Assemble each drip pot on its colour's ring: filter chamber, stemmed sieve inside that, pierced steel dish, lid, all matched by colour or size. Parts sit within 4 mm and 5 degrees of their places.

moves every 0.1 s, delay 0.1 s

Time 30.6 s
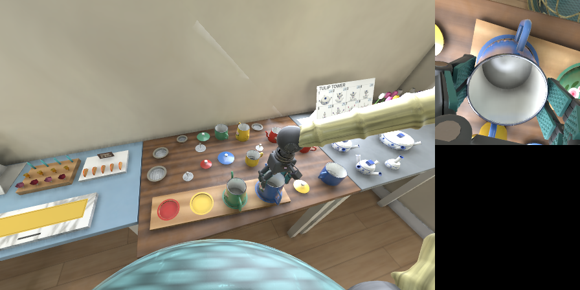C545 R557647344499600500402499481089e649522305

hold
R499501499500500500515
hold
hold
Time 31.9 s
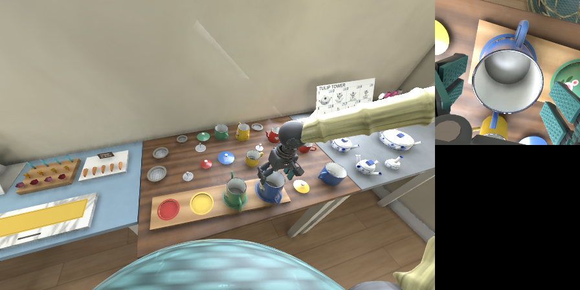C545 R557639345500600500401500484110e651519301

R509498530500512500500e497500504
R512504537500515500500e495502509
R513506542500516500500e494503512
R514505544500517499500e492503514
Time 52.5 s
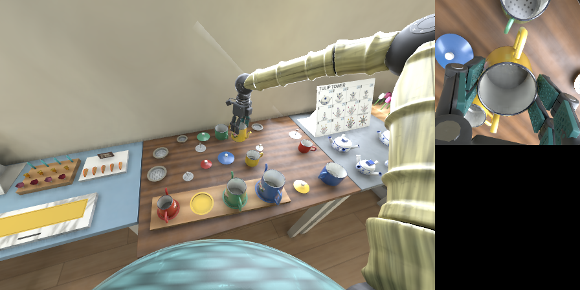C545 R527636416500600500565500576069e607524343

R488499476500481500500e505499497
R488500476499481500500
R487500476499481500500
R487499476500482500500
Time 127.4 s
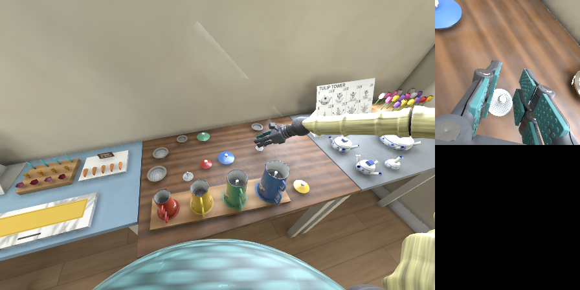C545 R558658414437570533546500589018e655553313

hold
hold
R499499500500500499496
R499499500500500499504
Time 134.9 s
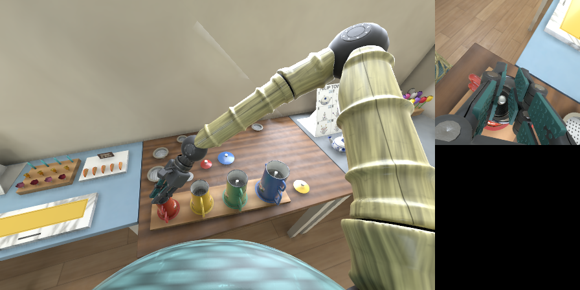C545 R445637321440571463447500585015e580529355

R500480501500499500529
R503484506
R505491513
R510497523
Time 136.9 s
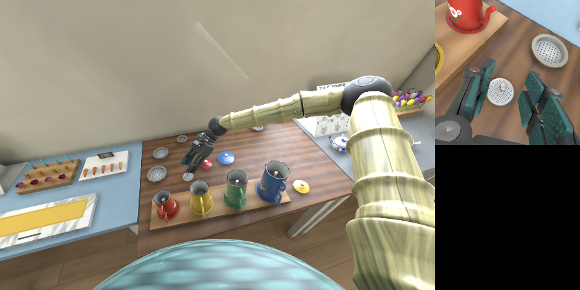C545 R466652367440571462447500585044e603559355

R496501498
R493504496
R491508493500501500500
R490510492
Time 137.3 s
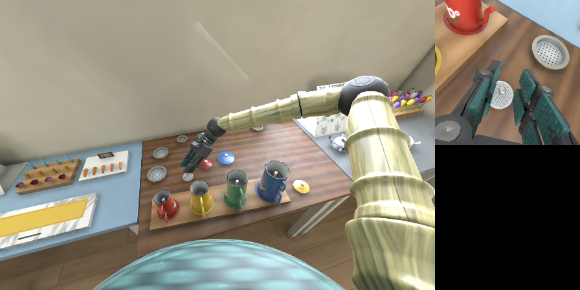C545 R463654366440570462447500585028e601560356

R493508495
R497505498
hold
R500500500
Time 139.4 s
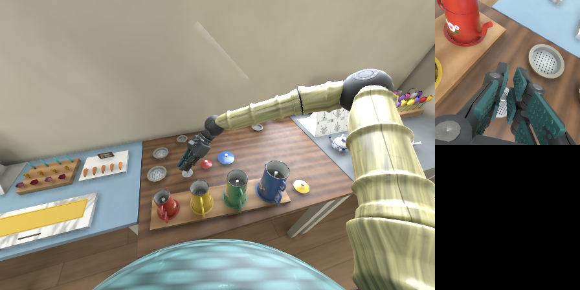C545 R462644363440571463448500585011e602550354

R514460478
R518462474e526480482
R520465471499499500497e529482480
R522468469499499501497e528480478
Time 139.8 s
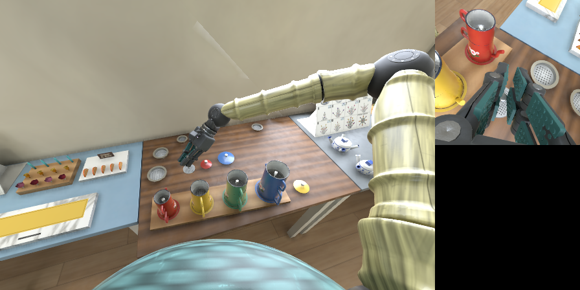C545 R469626353440571464448500585011e613539346

R522470467e528480476
R522477466499500500497e527485477
R522487467499500499497e525490479
R519500473500499500497
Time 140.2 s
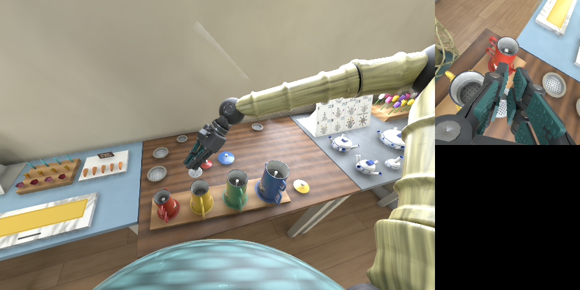C545 R479615339440571463448500585011e625531335

R514509479500499500497
R508510488499499500497
R503507495499499500497
R501504498
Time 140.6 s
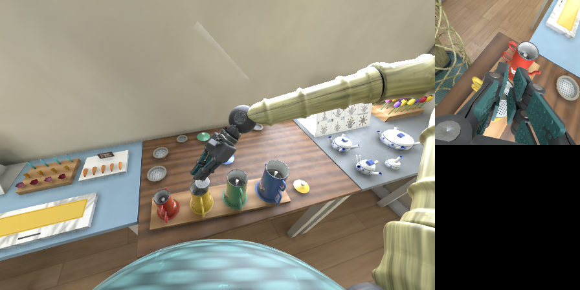C545 R484617331440570463447500585011e629532333

hold
hold
hold
R497500499
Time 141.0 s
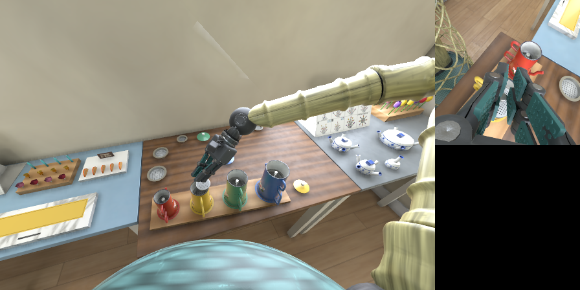C545 R484618331440570462447500585011e629532333

R494501497
R491503495
R490506495
R493509497
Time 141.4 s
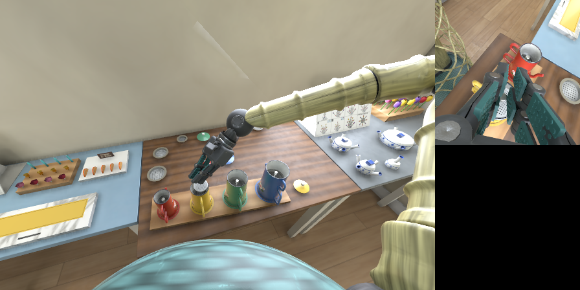C545 R481619329440571462447500585011e625532335

R498512499500501500500
R500514499
R500516499
R500518500
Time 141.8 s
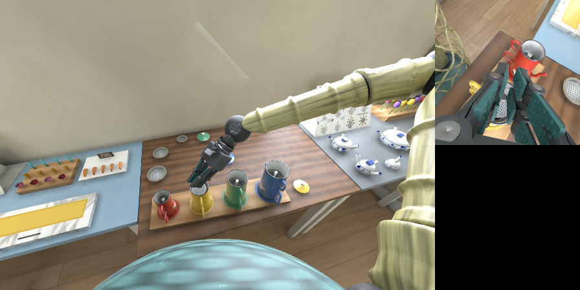C545 R480626328440570463447500585011e623534338

R500518501
R500516500
R500513500
R500510500
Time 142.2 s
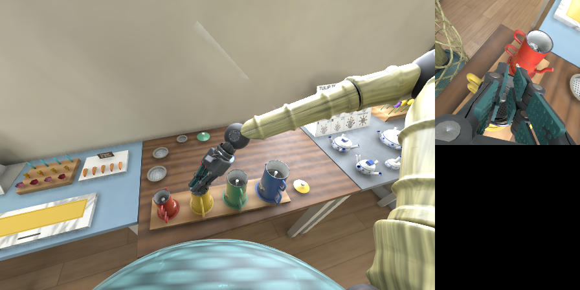C545 R480633329440570462447500585011e622537340

R499507500
R499504500
hold
R500500499
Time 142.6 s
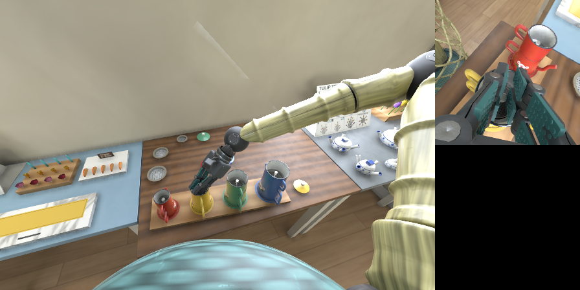C545 R480635329440570463447500585011e621538341

hold
hold
hold
R500500500500500500510
R500500500500500500504
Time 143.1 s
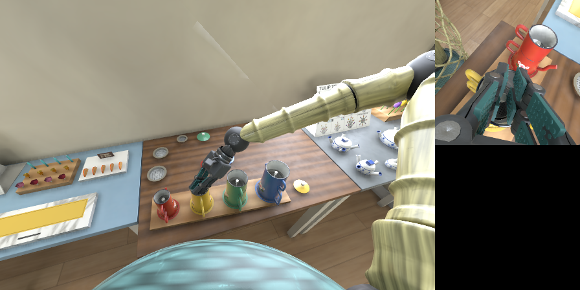C545 R480635329440570463447500585011e621538341

hold
hold
R499500500
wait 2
R500496500
R500492500
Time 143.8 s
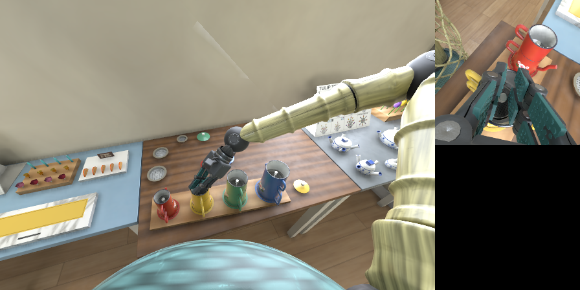C545 R480635329440570463447500585015e621538340

R499484500
R498478500
R496481502501499498500
R492487505502497497540
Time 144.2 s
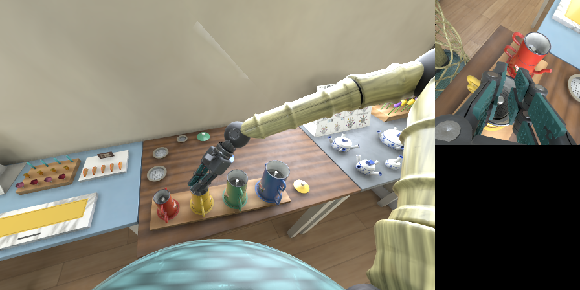C545 R480627329440571463447500585015e621533338

R483494511503495495540
R476499516505494492540e459481516
R470501520507492490540
R466501522509491489540
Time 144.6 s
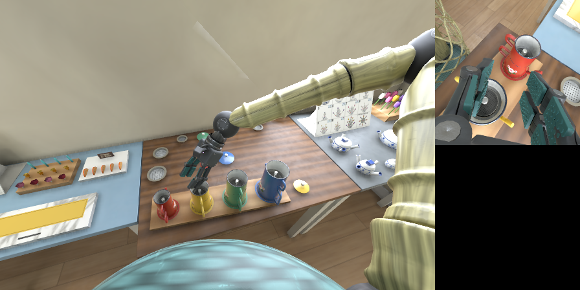C545 R472625334450578463441500580060e604525345

R463501524510491489540
R463502525510491490522
R464508525511490490500
R464515525512490490500
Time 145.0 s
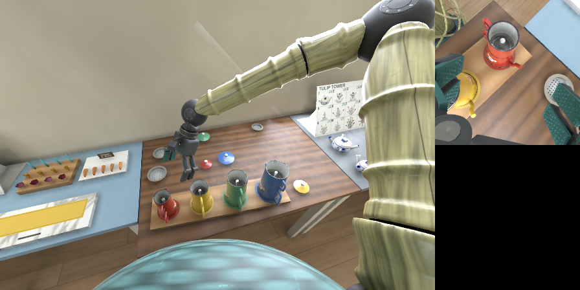C545 R456627345469590469429500571112e574516350

R464522525512491491500
R465528524511492491500
R468533523511492492500e436507502
R469535522512492493500e439511500
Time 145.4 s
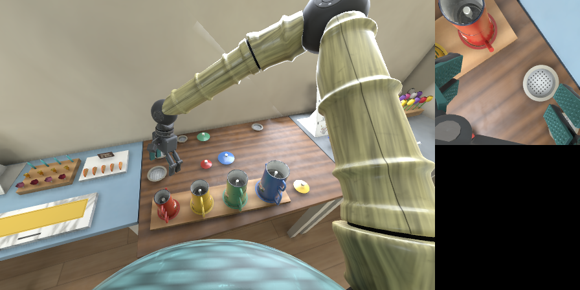C545 R441637356487597480420501560112e545516352

R470536521512492494500
R472537520511492494500
R477536517509494495500
R483534512507496497500
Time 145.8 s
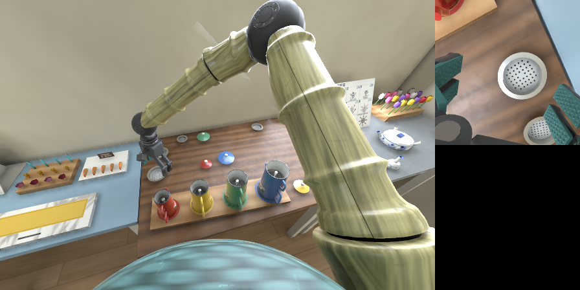C545 R428653366498600495413501550112e521523351

R492529507505497499500
R497521503
R500512501
R501505500
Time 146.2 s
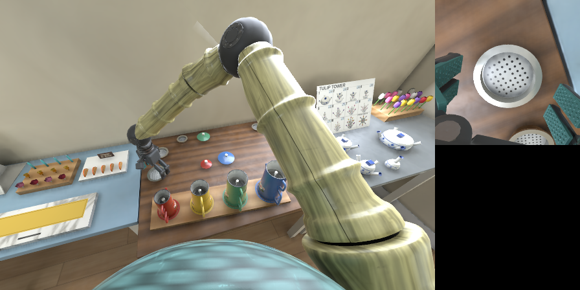C545 R424664368500600500412501547112e513528351

hold
hold
R500500500
hold
R500501500
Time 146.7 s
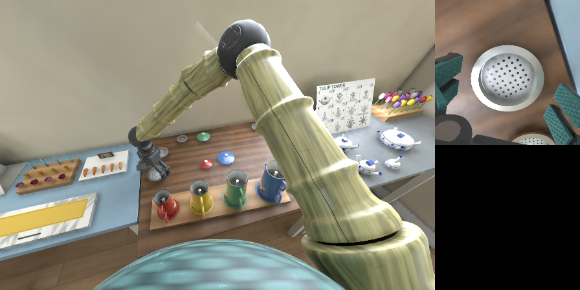C545 R424665368500600500412500547112e513528351

R501501500
hold
hold
hold
R499502499
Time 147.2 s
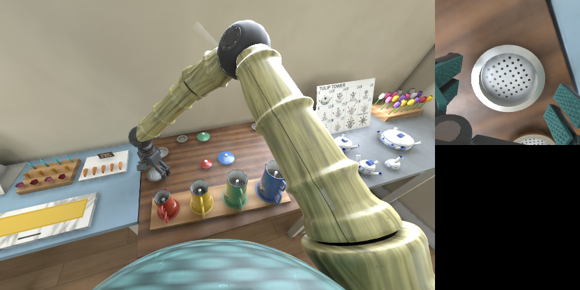C545 R424665368500600500412500547112e514529351

R499505498
R499507498e498506502
R499506499e499506502
R500503500
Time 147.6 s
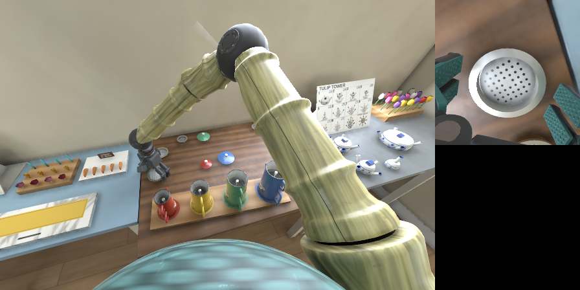C545 R424668368500600500412500547112e513531351

hold
R500500500500500500460
R500500500500500500460
R500500500500500500460
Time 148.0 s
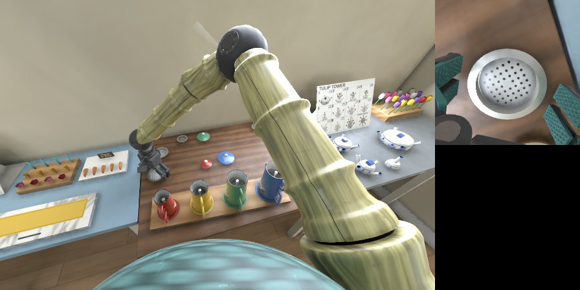C545 R424668368500600500412500547101e513531351

R500500500500500500460
R500500500500500500490
R500500500500500500490
R500500500500500500490
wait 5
R500498500
R501496499
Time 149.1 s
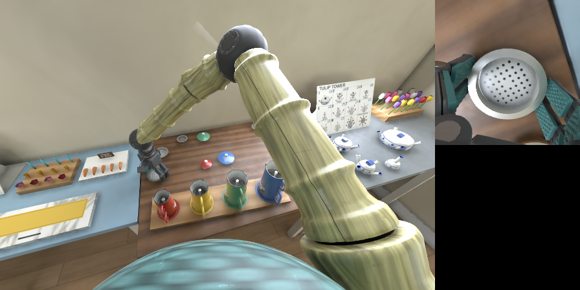C545 R424668368500600500412500547091e513531351

R506490498
R513483498
R524476496
R533473493
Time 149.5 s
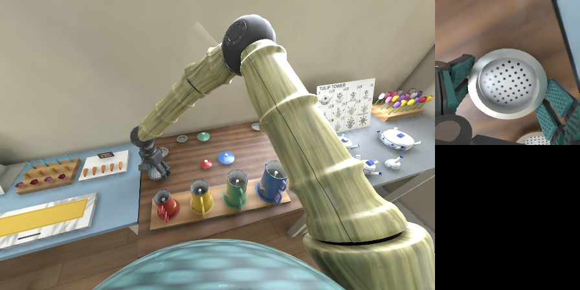C545 R430661366500600500412500547091e519523350

R540473493e537471496
R544474492e541473496
R545475492e542473493
R545475491499501499500e542473491
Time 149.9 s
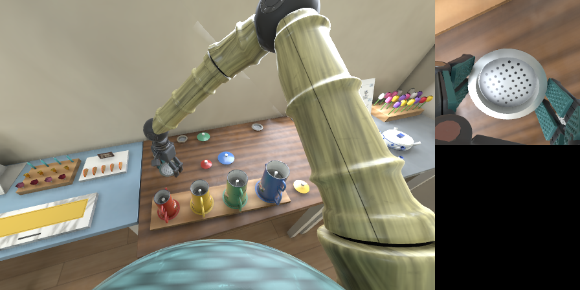C545 R449649363499600501412499547091e536510347

R545474491e543475489
R546474492e544476487
R546475492e545478486
R546475492e546479484
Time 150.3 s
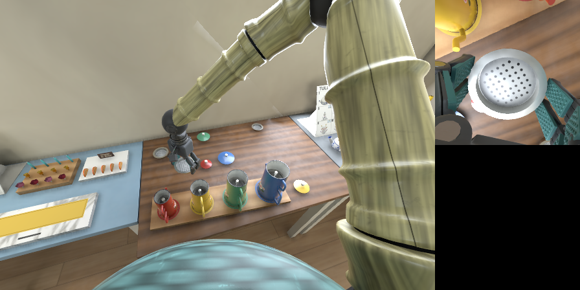C545 R469638359500600500412500548091e555499341

R545475491e547481482
R545475491e549483480
R546475492e549485478
R546476492e550487476
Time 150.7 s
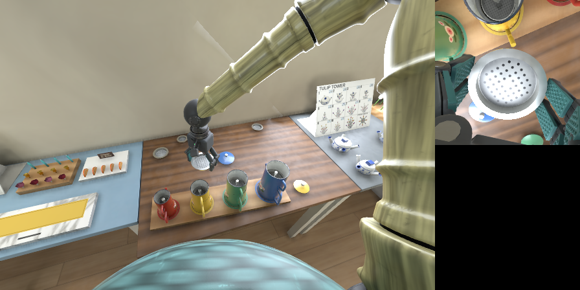C545 R489627355500600500412500547091e577491332

R547480491e550490475
R549485491e550493475
R550491491e549497475
R550496491e547501475
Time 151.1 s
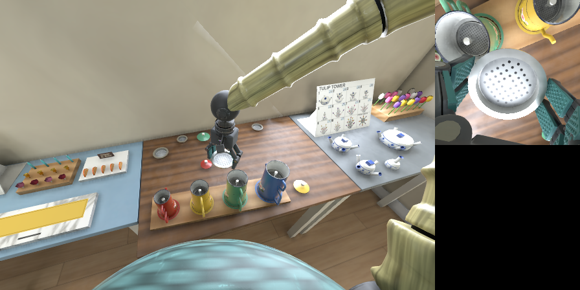C545 R510620351500600500412500547091e599488320

R550499491e546503474
R551500491e547505473
R550500491e547507471
R550500491
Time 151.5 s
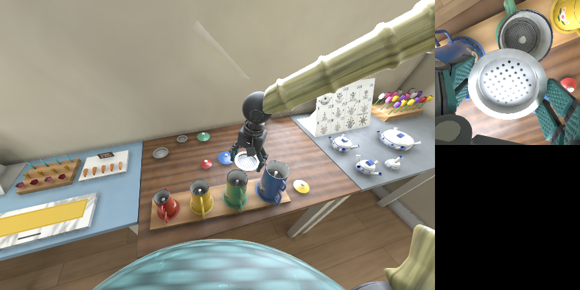C545 R532620347500600500412499547091e620491308

R549501491
R545501491
R536501494e533513474
R527502496
